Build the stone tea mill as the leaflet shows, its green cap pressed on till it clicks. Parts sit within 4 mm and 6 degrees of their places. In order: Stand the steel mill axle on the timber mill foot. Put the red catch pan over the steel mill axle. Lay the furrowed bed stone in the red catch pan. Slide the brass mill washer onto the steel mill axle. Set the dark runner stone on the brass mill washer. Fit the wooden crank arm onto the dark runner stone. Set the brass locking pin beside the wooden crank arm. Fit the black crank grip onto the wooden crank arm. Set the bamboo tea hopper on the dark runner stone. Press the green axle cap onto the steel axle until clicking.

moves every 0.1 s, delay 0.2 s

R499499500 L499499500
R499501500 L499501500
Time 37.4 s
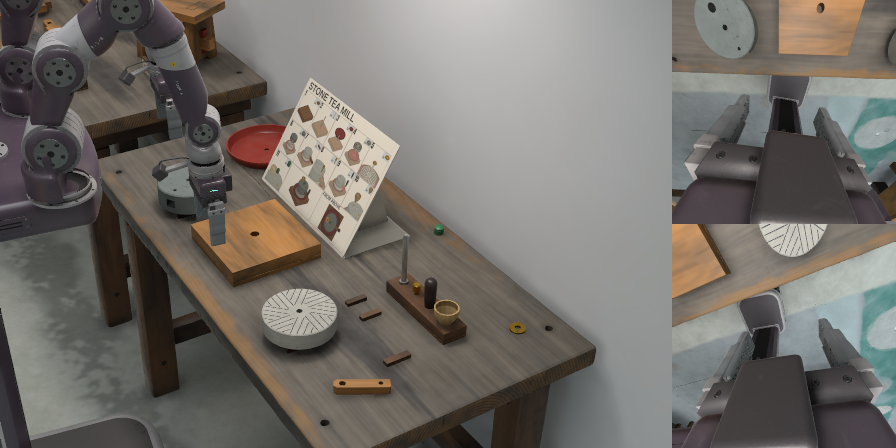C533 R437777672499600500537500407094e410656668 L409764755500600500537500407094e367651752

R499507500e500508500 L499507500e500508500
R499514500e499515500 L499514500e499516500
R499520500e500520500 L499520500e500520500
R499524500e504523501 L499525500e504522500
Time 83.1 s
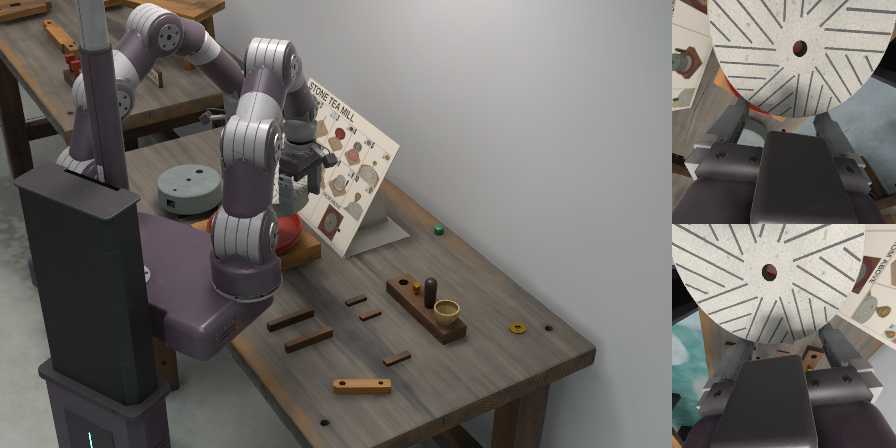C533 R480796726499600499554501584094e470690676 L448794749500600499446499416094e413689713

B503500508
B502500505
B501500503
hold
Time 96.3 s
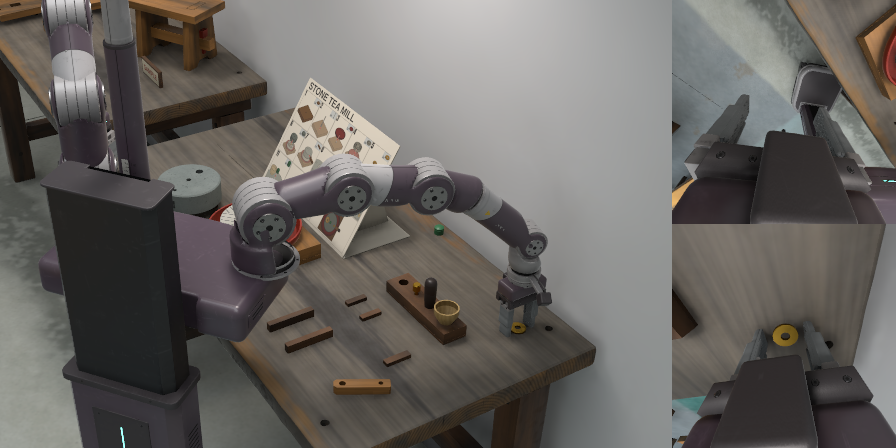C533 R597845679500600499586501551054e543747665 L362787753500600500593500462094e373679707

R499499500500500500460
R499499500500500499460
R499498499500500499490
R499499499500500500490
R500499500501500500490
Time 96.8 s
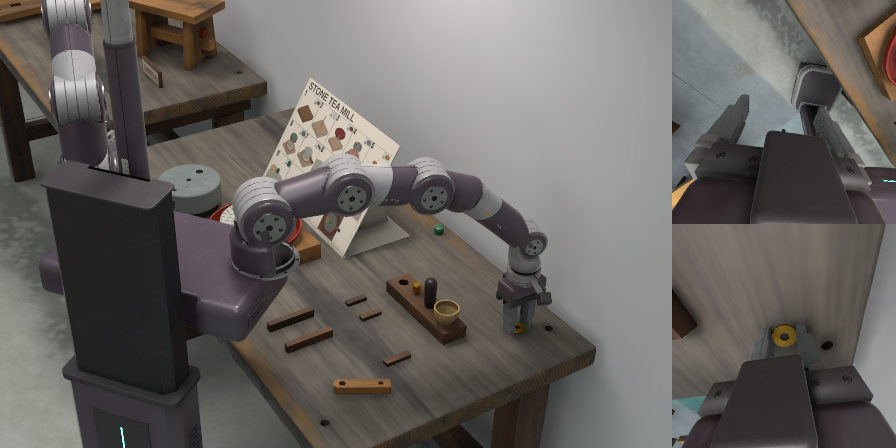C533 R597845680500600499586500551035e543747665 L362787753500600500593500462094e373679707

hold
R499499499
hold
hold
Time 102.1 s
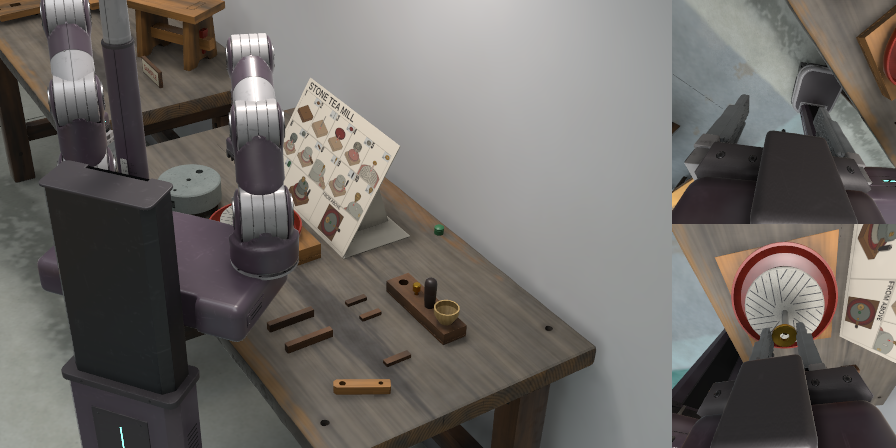C533 R452803753500600500585500552035e459699702 L362788753500600500593500462094e373679707

R501518499
R501522499
R501525498
R500525498
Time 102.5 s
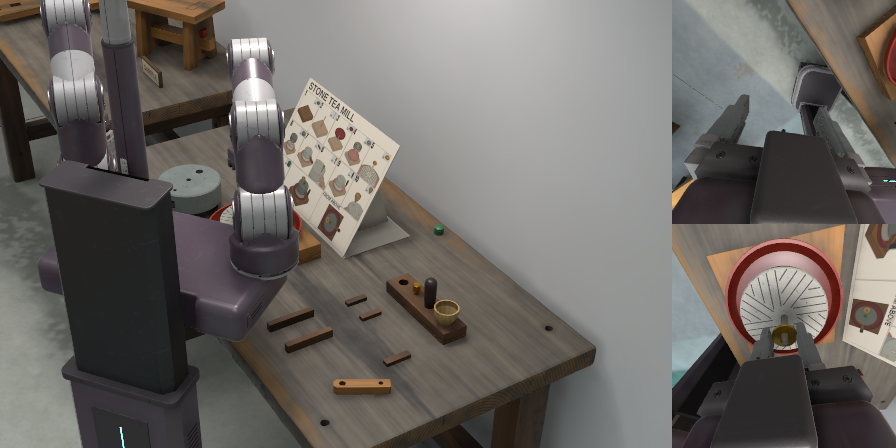C533 R452810753500600500585500552035e459702705 L362788753500600500593500462094e373679707

R500524498
R501517499
R501510499
R500504498
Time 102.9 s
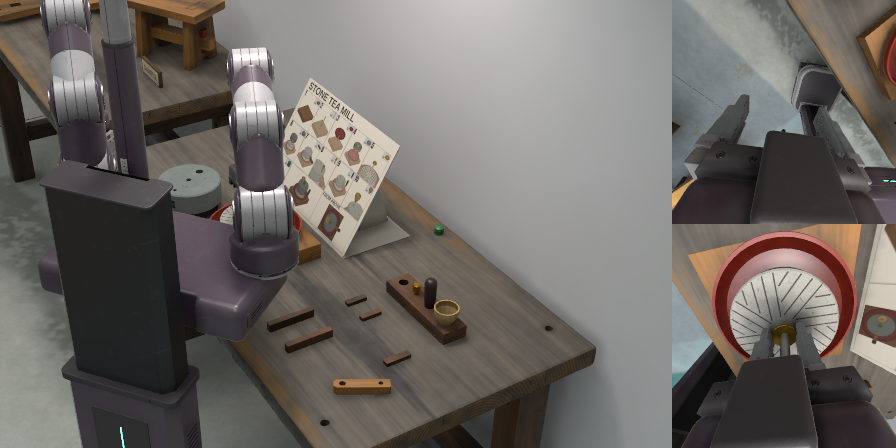C533 R452821753500600500585500552035e459709709 L362788753500600500593500462094e373679707

hold
hold
hold
R501500499500500500515
hold
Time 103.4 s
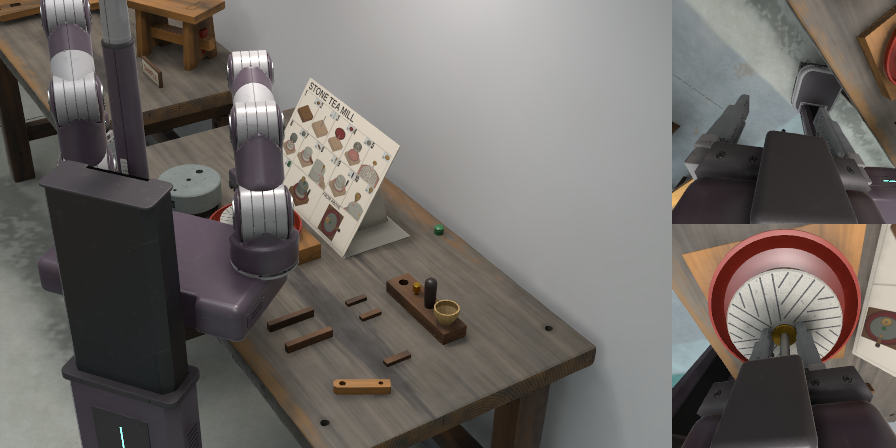C533 R452823753500600500585500552035e459711710 L362788753500600500593500462094e373679707

hold
hold
R500496498
R500489498
R500479499
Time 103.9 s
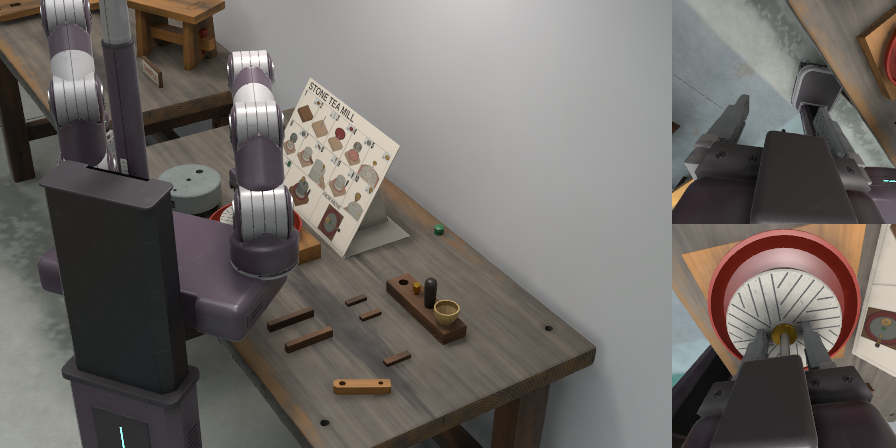C533 R452823753500600500585500552050e459711711 L362788753500600500593500462094e373679707

R501470499
R501464499
R500462499
R500466499
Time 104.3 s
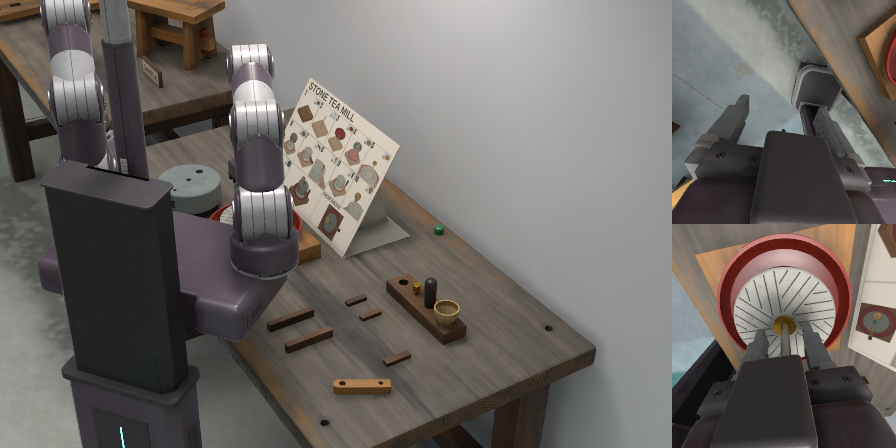C533 R452815753500600500585500552050e459705707 L362788753500600500593500462094e373679707

R501474499
R501484499
hold
hold
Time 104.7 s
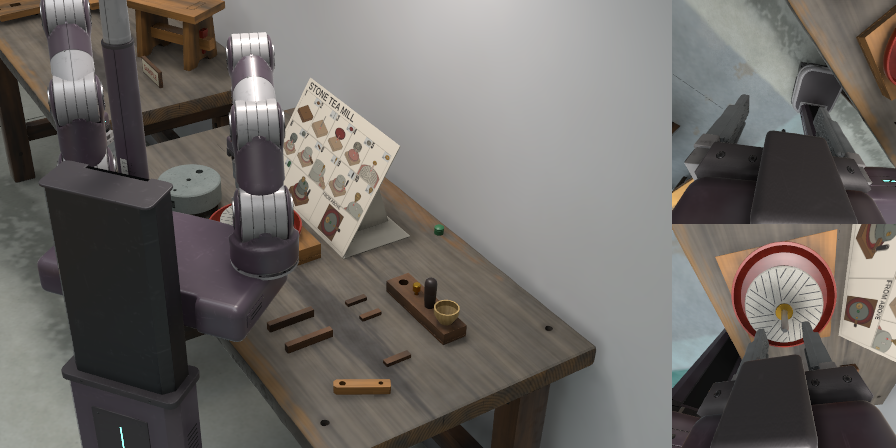C533 R452801752500600500585500552050e460697701 L362788753500600500593500462094e373679707

hold
B500501499
B499506495
B499513490
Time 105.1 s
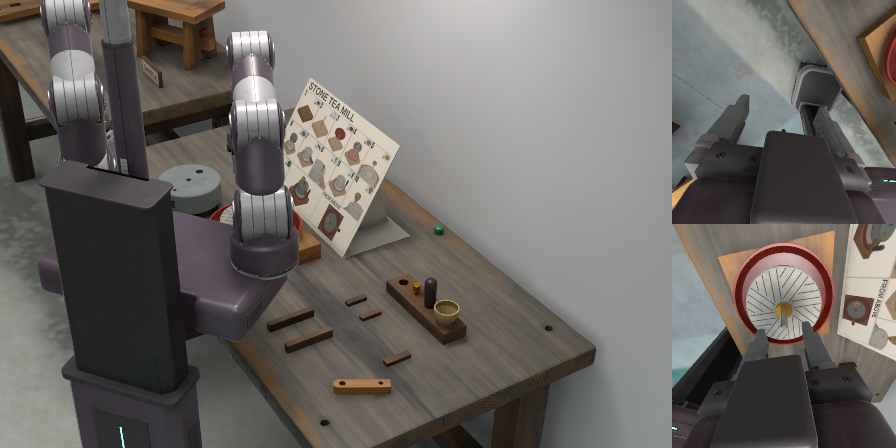C533 R452799753500600500585500552050e460697701 L362788753500600500593500462094e373679707

B498519486
B498525481
B498531476
B497538471
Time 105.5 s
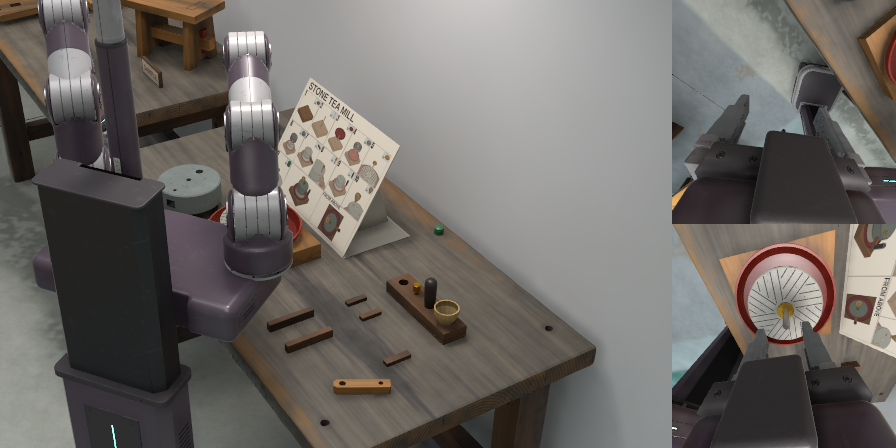C533 R450799753500600500587500550050e456697701 L361787756500600500591500460094e370679710

B497543467
B497548463
B496552460
B496556457
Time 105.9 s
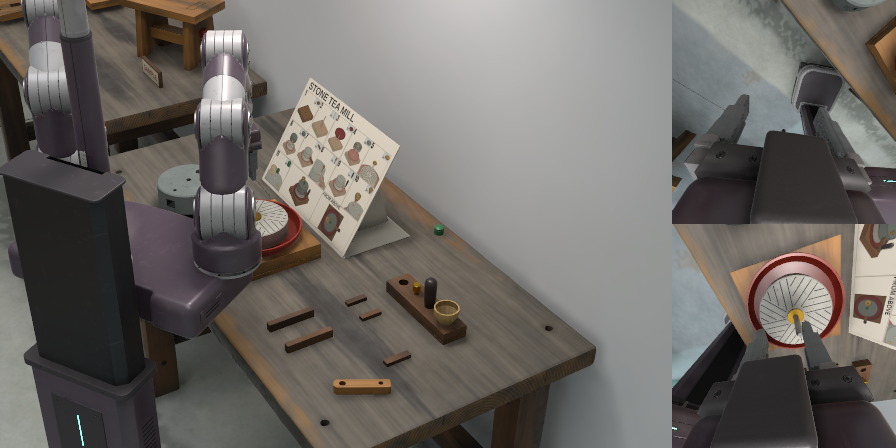C533 R444799755500600500591500542050e445697703 L354787766500600500588500452094e360679719

B497560454
B497564451
B496566448
B496568447
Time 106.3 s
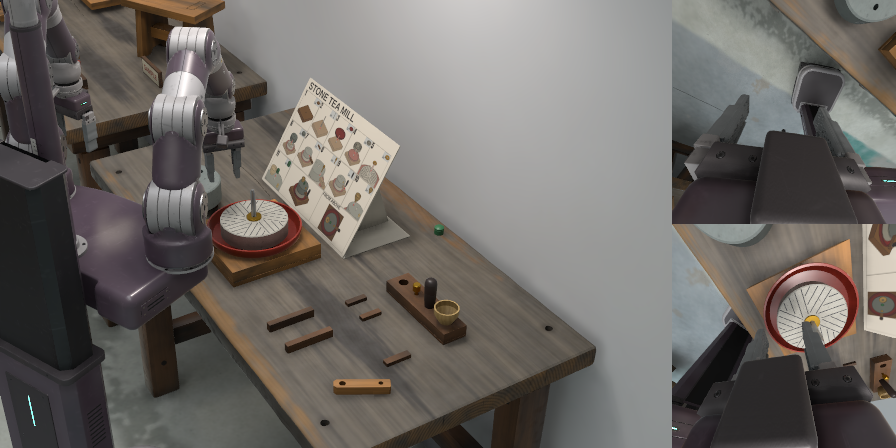C533 R434799759500600500595500530050e429697707 L347787781500600500581500441094e346679734

B496570447
B496570447
B496571445
B497569447
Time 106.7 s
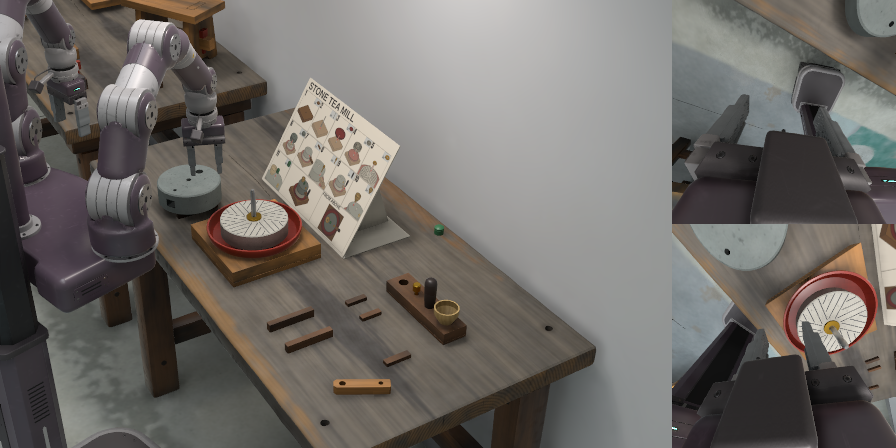C533 R423799765500600500599500514050e410697715 L340787802500600500570500429094e333679755

B497568448
B496567448
B496564450
B497563451
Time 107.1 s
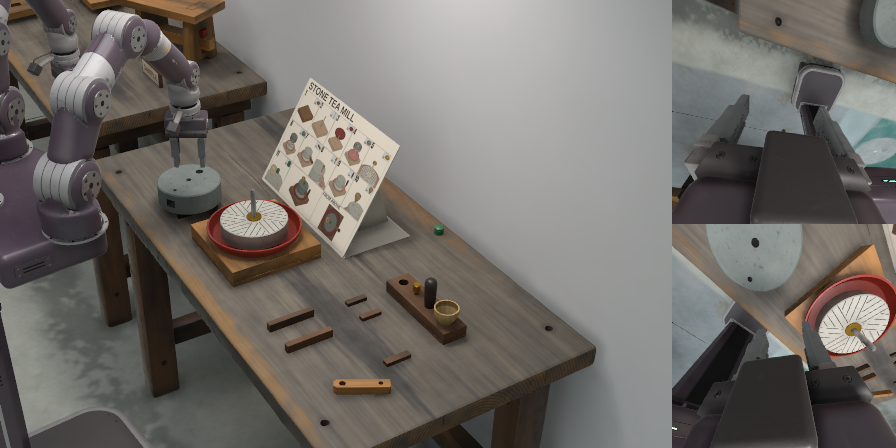C533 R413799774500600500600500497050e391697726 L338787824500600500557500418094e322679779

B497559455
B496556457
B496549461
B497545465
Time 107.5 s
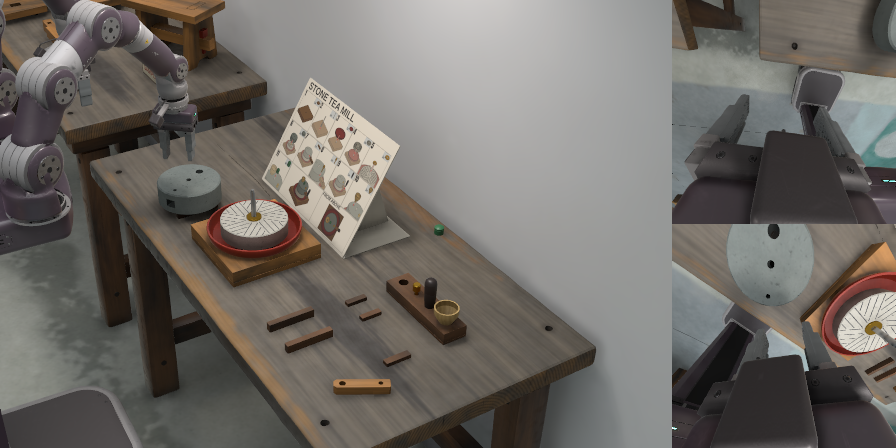C533 R405799783500600500598500482050e377697739 L338787843500600500544500410094e316679802

B497540469
B497536473
B498530477
B499523483
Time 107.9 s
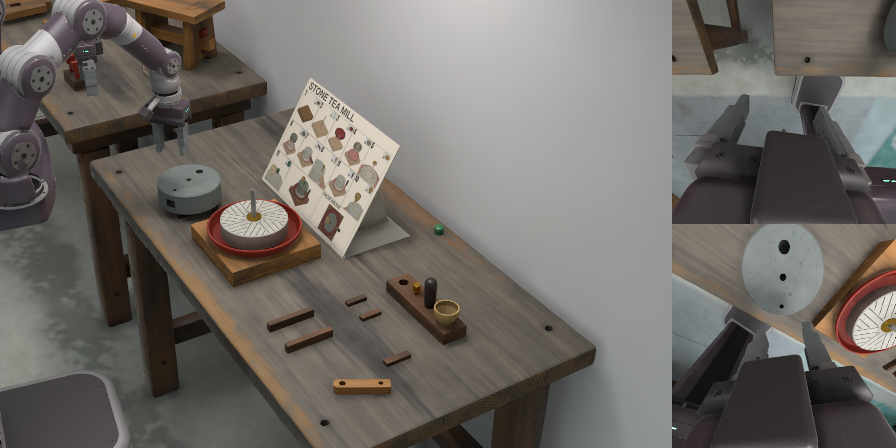C533 R401799790500600500596500472050e368697749 L341787857500600500534500406094e314679818

B499517487
B499510492
hold
hold
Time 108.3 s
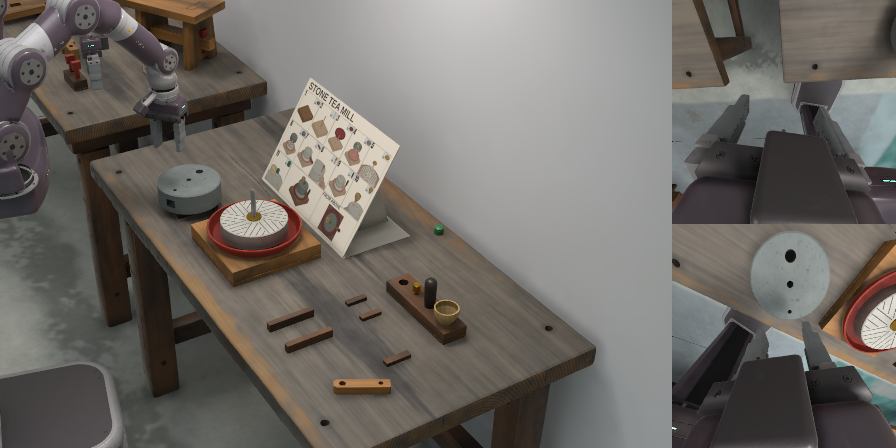C533 R399799795500600500594500466050e363697756 L343788865500600500529500404094e314679827

hold
hold
hold
R500504496500499500509 L504501496500502500500
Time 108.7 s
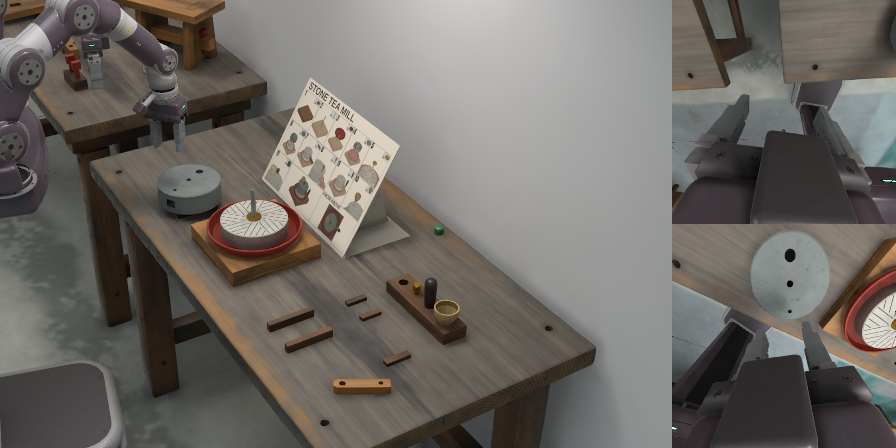C533 R399799794500600500594500466050e363697756 L343787865500600500528500404094e314679828

R502511489501497500539 L512503491500506500500
R506521481502493499500 L524507485500517499500
R509530475503490498511 L534510479500529499500
R509534475503489499500 L540512475500537499500
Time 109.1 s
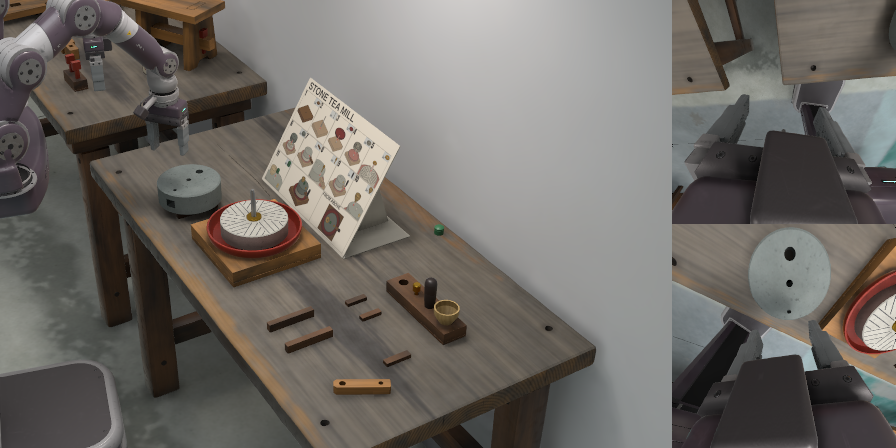C533 R399802793500600500595500468083e364697756 L346788864500600500524500403094e316679828

R507534477502491499500 L543514473500541498500
R504526485501495499500 L545515472500542498500
R501517493 L545515472499543498500
R500508498 L544514472499543498500
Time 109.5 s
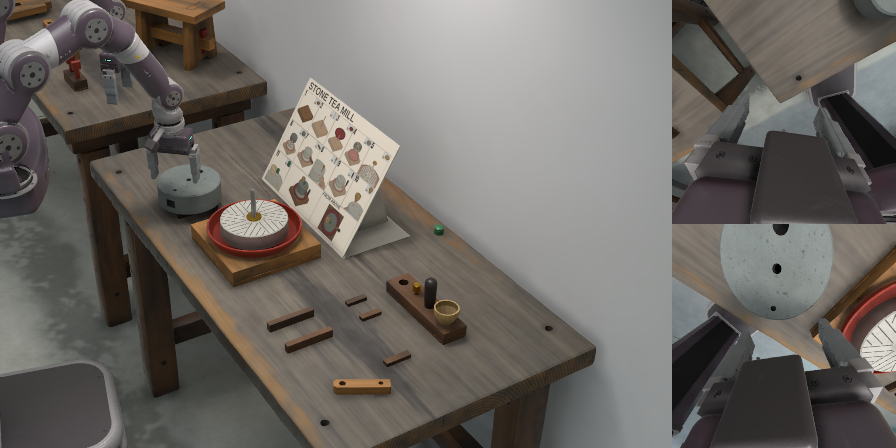C533 R403816783500600504598500483094e371703754 L363794854501600500472500404094e326683828

L544514472499542498500
L545514472498542498500
L546515471498543498500
L546517472499543498500
